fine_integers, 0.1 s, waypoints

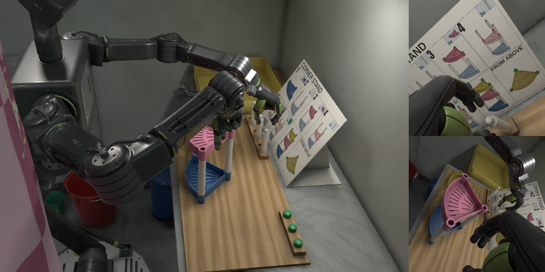R 454 -213 314, -2 -6 -100, 24 97 -6, 35, tips 15 22 124, 23 72 125, 6 72 125, -10 40 66, -21 39 60. L 666 78 168, 0 0 -100, -100 0 0, 35, tips 15 -22 124, 24 -72 126, 6 -72 125, -10 -40 66, -22 -40 59. Base. Camera 300 -1072 957, 11 80 -59, 99 -12 2
45373,-21332,31425,-3871,-31043,920,3490,1497,2187,12423,2326,7155,12495,605,7198,12547,-970,4034,6582,-2150,3902,5967,66633,7793,16756,22158,-22218,-5,3495,1478,-2180,12447,2395,-7180,12561,600,-7171,12504,-1007,-3984,6568,-2153,-3950,5947,0,0,0

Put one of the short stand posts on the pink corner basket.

46375,-25448,31477,-9114,-29959,661,3481,1510,2177,12425,2323,7161,12492,602,7205,12543,-971,4033,6591,-2132,3906,5898,66796,8041,16548,22175,-22219,99,3510,1489,-2162,12449,2392,-7184,12559,597,-7175,12501,-1015,-4076,6463,-2133,-3952,5956,-27,54,11
